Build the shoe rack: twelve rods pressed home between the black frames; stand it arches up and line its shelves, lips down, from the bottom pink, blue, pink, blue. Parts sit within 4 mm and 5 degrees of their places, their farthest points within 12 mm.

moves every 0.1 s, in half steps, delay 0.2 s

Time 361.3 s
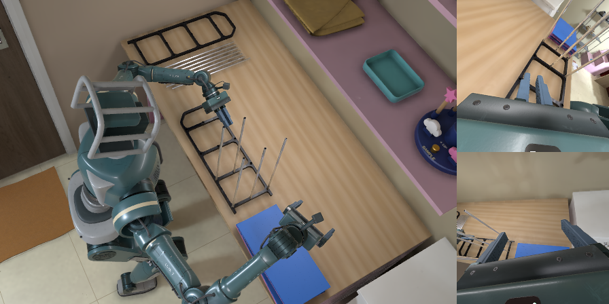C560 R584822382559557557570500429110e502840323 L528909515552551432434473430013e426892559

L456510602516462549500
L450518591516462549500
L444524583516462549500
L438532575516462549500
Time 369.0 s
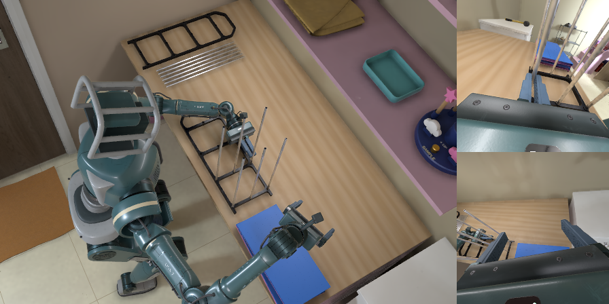C560 R584822382559557557570500429110e502840323 L552913479548517414413500451007e451911533

hold
hold
hold
L500516500
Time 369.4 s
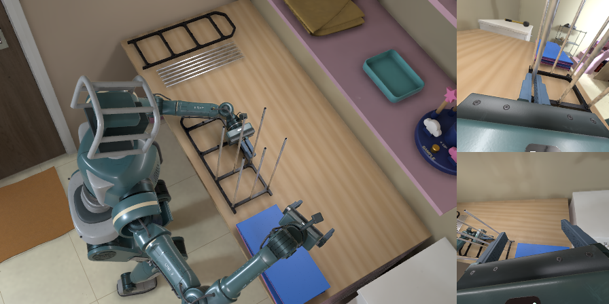C560 R584822382559557557570500429110e502840323 L552914479548516414413500451007e451911533

L500524500
L500528502
L500528502
hold
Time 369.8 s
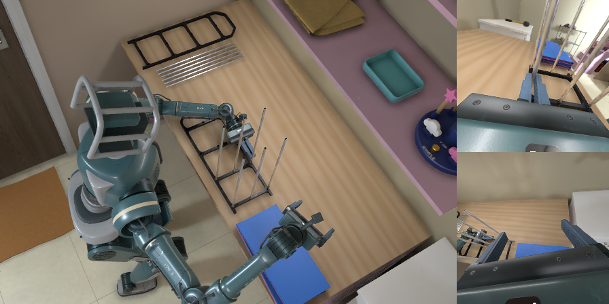C560 R584822382559557557570500429110e502840323 L552915479548516414413500451007e451911532

hold
L500512500
L500502500
L500500500
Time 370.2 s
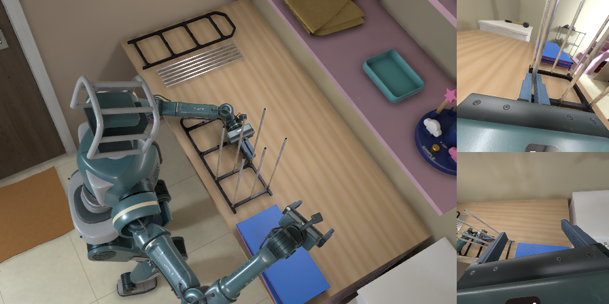C560 R584822381559557557570500429110e502840323 L552915479548515414413500451007e451911532

hold
hold
L500498500502500500510
L500498500502500500506
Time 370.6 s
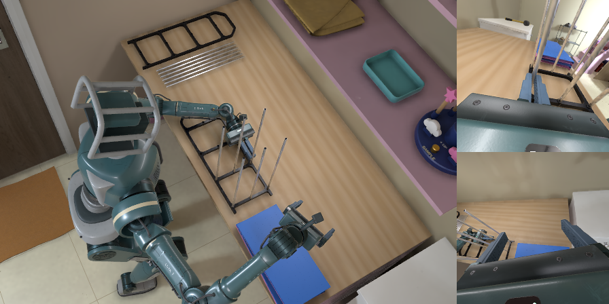C560 R584822382559557557570500429110e502840323 L552915479548517414413500451007e451911533

hold
hold
L499502504
L496502509
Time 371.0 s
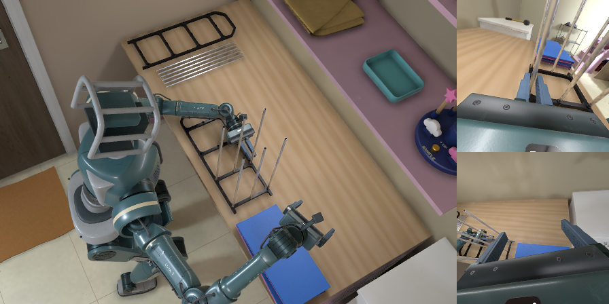C560 R584822382559557557570500429110e502840323 L552915479548517414413500451013e451911533

L488500522
L478498538e476502513
L473496559502494507500
L470492577504488517500
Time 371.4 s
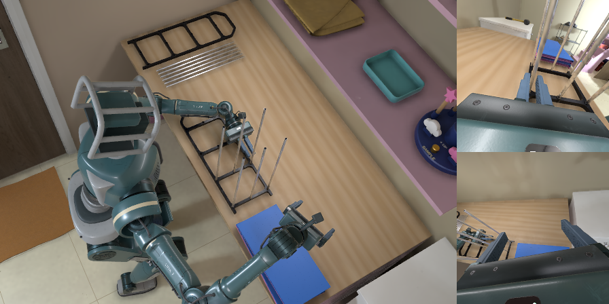C560 R584822382559557557570500429110e502840323 L549915484548517414413500451013e448911535

L470484596507480529500
L468480610509472537500
L466478619512468542500
L463478623514466545500
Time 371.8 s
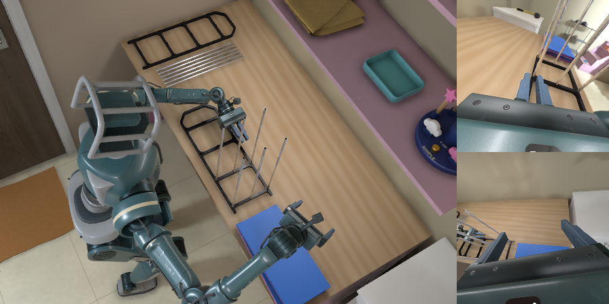C560 R584822382559557557570500429110e502840323 L543913503555532423422487439013e438904548

L458482619513466547500
L450490615513464549500
L444498610512464550500
L436506599512464550500
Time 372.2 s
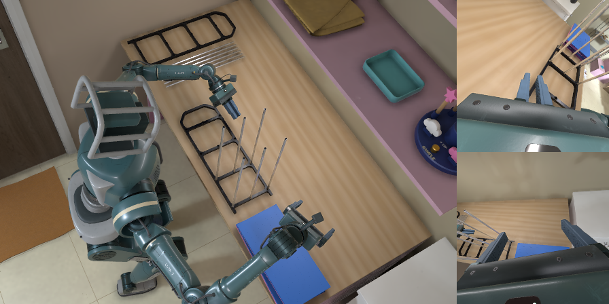C560 R584822382559557557570500429110e502840323 L535909525557555439443473422013e431892559

L428514589514464551500
L422522579514464551500
L416530572514462551500
L412536564514462551500
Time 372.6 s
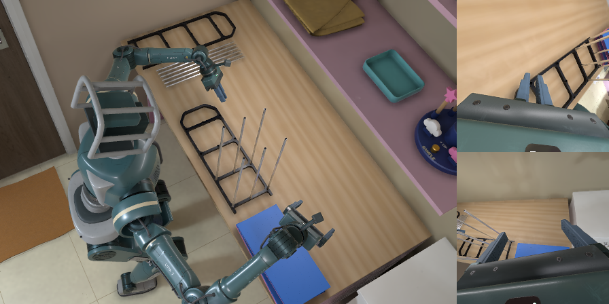C560 R584822382559557557570500429110e502840323 L521911546546579460477467408013e422878567

L408538562514464551500
L405538559514464551500
L407536557513464549500
L413532552513466547500
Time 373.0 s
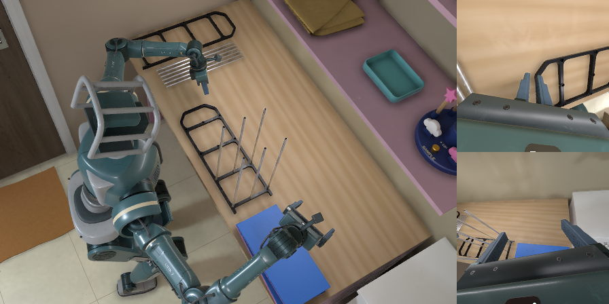C560 R584822382559557557570500429110e502840323 L502918560521595479514476404013e416870569

L423528545511472540500
L437522536508478533500
L452516527506484524500
L471510515504488516500
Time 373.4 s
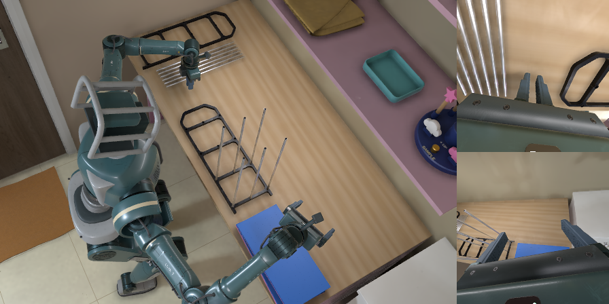C560 R584822382559557557570500429110e502840323 L483925571492599490543494410013e413867570

L483506508504494509500
hold
hold
L500500500500500500500
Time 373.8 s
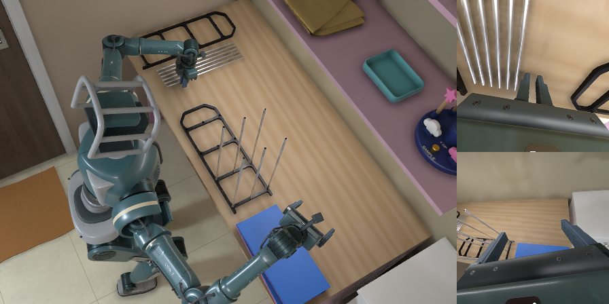C560 R584822382559557557570500429110e502840323 L479926573485598492548500412013e413867570

hold
L500500500
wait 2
L496500507
L492502516
L484506529
L479510534
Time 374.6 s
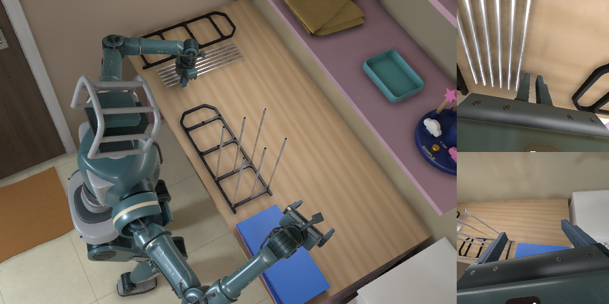C560 R584822382559557557570500429110e502840323 L478926575485598492548500412013e412866570

L485516527
L493520513
L500522502
L500518500
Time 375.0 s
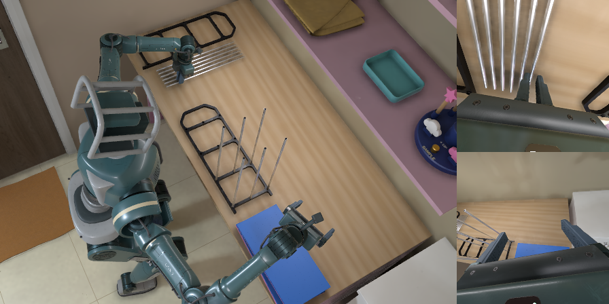C560 R584822382559557557570500429110e502840323 L475929580485598492548500412013e410865570

hold
hold
hold
L500504500500500500487
hold
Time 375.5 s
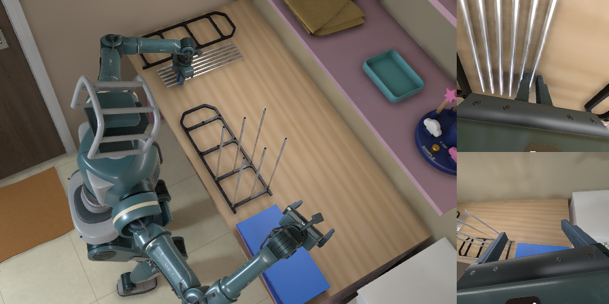C560 R584822381559557557570500429110e502840323 L475932580485598492548500412013e411866570

L500504500
hold
L500500500
L500494500
L503480497499502498500
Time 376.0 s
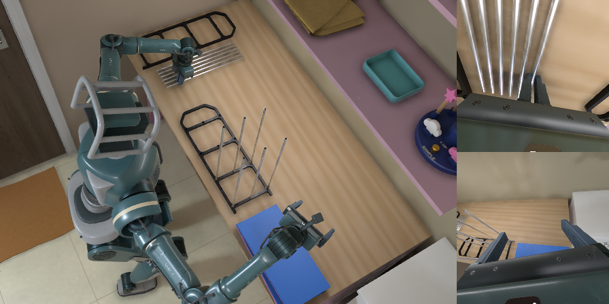C560 R584822381559557557570500429110e502840323 L475932580485598492548500412007e411866570

L511462490497504495500
L524456477495510486500
L543464459492520475500
L562468441488528464500
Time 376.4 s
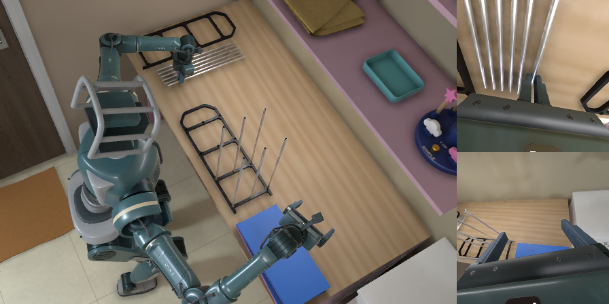C560 R584822382559557557570500429110e502840323 L478925578489599490545496411007e410864570

L576468428484534457500
L584466422483538452500
L584464418481538452500
L584460418481538452500
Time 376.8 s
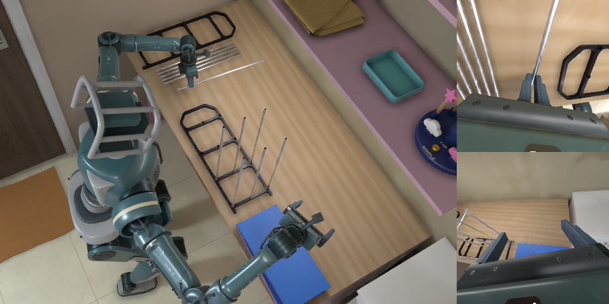C560 R584822382559557557570500429110e502840323 L492919564514597480518477404007e409863570

L583460418483538452500
L577462416484538451500
L568464416482538450500
L552468414481538452500e517546488
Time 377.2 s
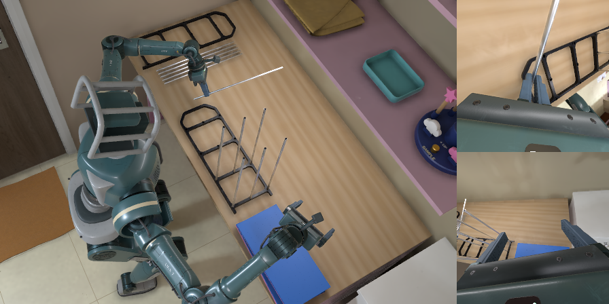C560 R584822382559557557570500429110e502840323 L509910546538584460481465408007e414869569

L533474411483538452500
L508484409483538452500
L486490408483538452500
L462500404483538452500
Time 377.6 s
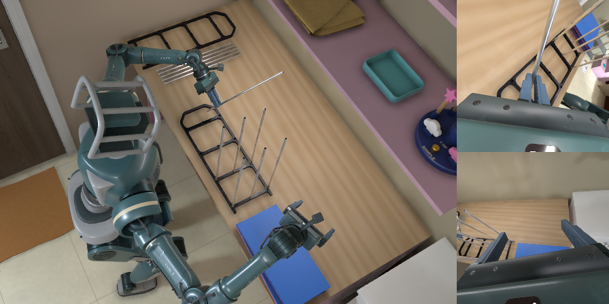C560 R584822382559557557570500429110e502840323 L517905530549564441449466421007e416876567

L438508402483538452500
L424512407484536457500e444546467
L422514415485534459500e450550461
L430514425486530466500
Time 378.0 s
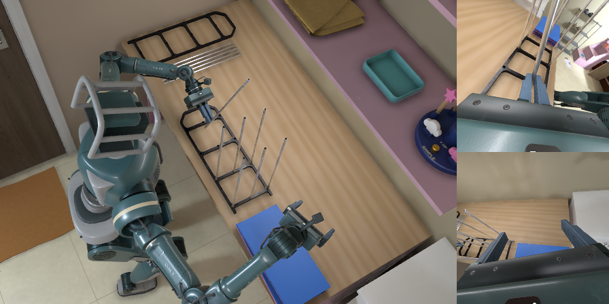C560 R584822382559557557570500429110e502840323 L505905507547536419418482445007e405886562

L441512440488524472500
L457508456493518480500
L472506472497512487500
L485504484498506493500
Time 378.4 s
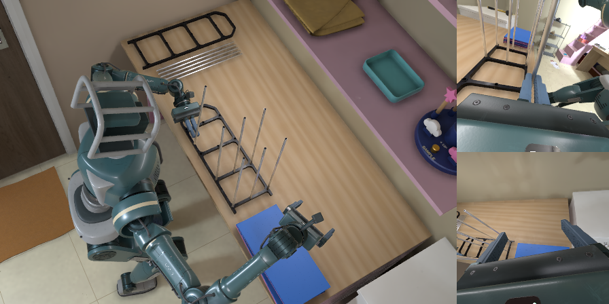C560 R584822382559557557570500429110e502840323 L493908494538519409408497461007e398894554

hold
L500500500500502500500
hold
L500500500
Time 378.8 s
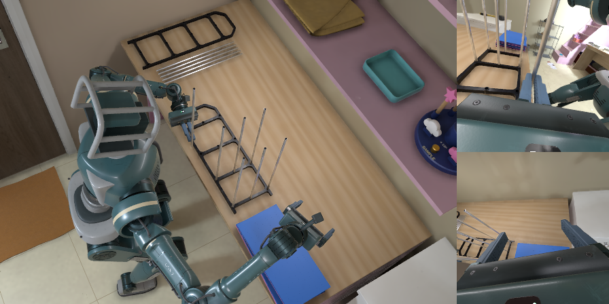C560 R584822382559557557570500429110e502840323 L491908492536517408407500464007e397895553

hold
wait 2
L510502494
L523504489
L539506483
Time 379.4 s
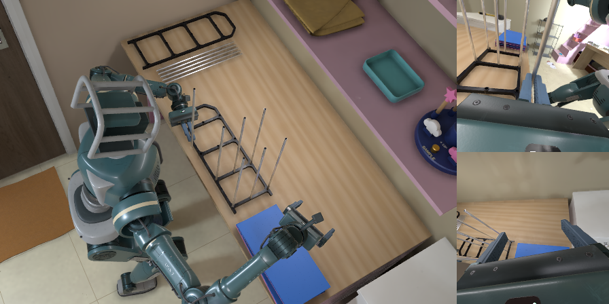C560 R584822382559557557570500429110e502840323 L492908492535517408407500464007e398896553

L547508479
L535512482
L519518490
L507522498
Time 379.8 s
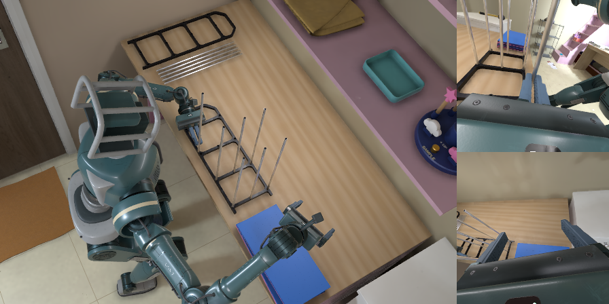C560 R584822382559557557570500429110e502840323 L500910488535517408406500465007e407901551

L502522500
L500518500
L500516500
L500514500
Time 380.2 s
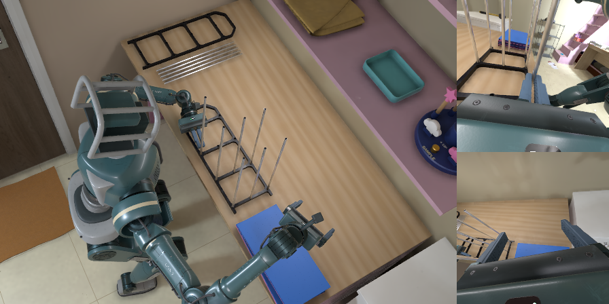C560 R584822382559557557570500429110e502840323 L501913488535517408407500464007e407903550

hold
hold
hold
L500516500
L500524500
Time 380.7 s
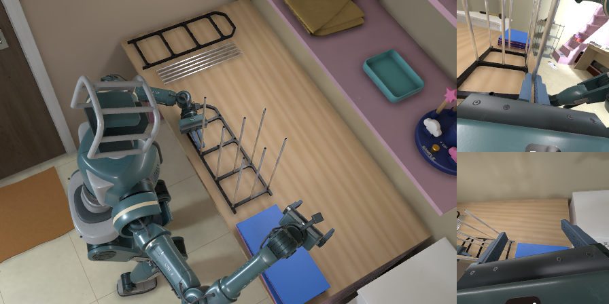C560 R584822382559557557570500429110e502840323 L501914488535516408407500464007e407903550

L500528498
L500528498
hold
hold
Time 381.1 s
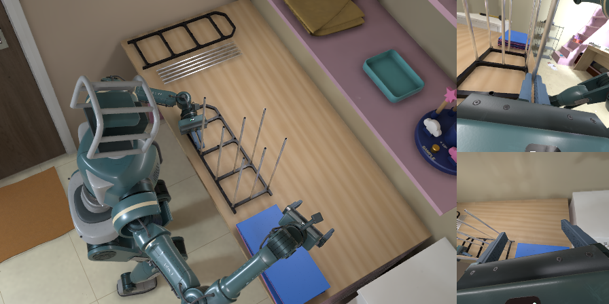C560 R584822382559557557570499429110e502840323 L501915488535514407406500465007e407904549

L500512500
L500500500
L500498500
hold
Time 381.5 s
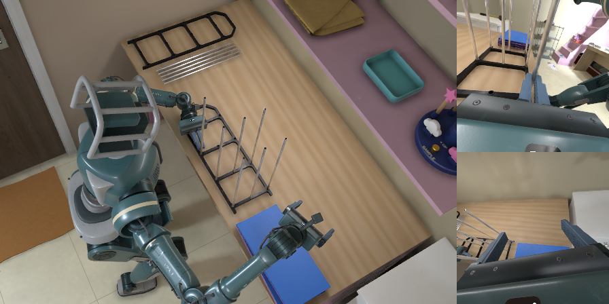C560 R584822381559557557570500429110e502840323 L501916488535516408407500464007e407904549

hold
hold
L500500500502500500510
L500500500502500500506
hold
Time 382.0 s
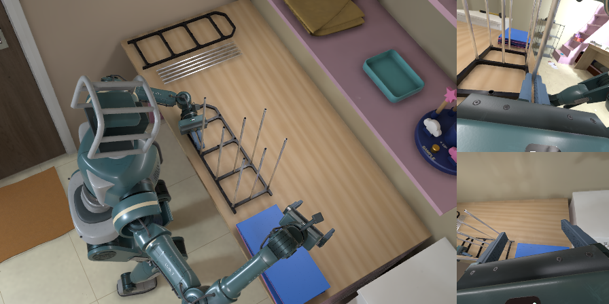C560 R584822382559557557570500429110e502840323 L501915488535517408407500464007e407903549

hold
hold
L497500505
L495500513
L488500532
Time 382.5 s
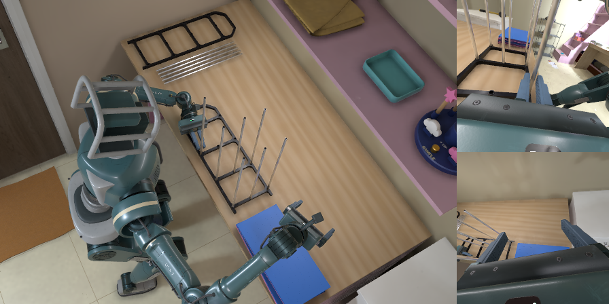C560 R584822382559557557570500429110e502840323 L501915488535518408407500464013e407903550

L485498552501496502500
L492494574505488512500
L503488587509482523500
L513482602512472534500
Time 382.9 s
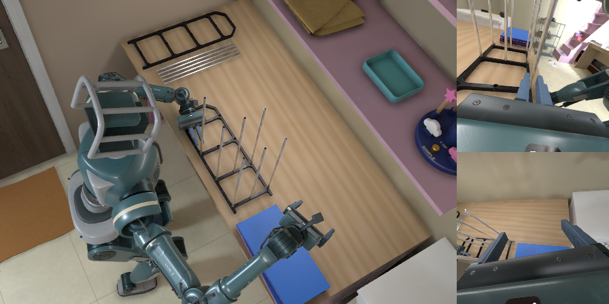C560 R584822382559557557570500429110e502840323 L498915496537519409407499462013e403898553

L519478612514466543500
L518476618515462545500
L516478617517462548500
L509486612517462548500
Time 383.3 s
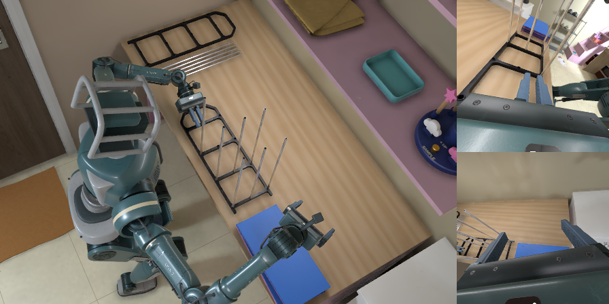C560 R584822382559557557570500429110e502840323 L501911518547538420420480443013e400880563

L501494603517460548500
L491504595517460548500
L482510586517462548500
L475518576517462548500
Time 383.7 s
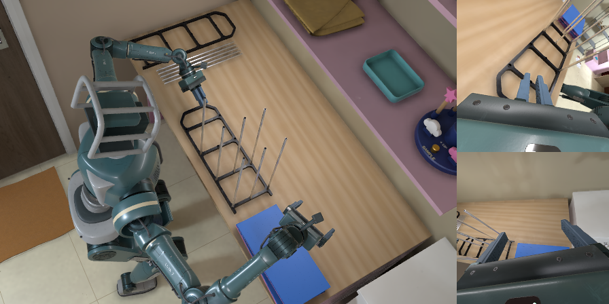C560 R584822382559557557570500429110e502840323 L502909541549564441450466421013e401862569

L466524568517462548500
L460530562517460548500
L454534559517460548500
L450536553517462548500
